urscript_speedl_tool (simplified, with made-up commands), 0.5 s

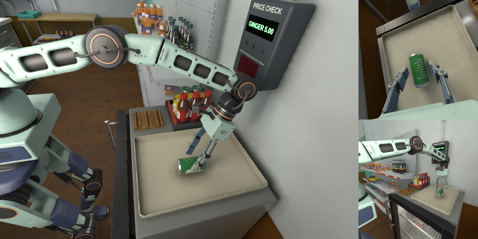R 74 469 360, -40 90 -18, -21 11 97, 66. Base. Camera 536, 3 64 77, 100 -5 0

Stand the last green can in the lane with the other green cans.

speedl(in_tool([-0.023, -0.001, 0.052, 0.00, 0.00, 0.00]), a=5)
rq_move(134)
set_base([0.000, 0.000, 0.000])
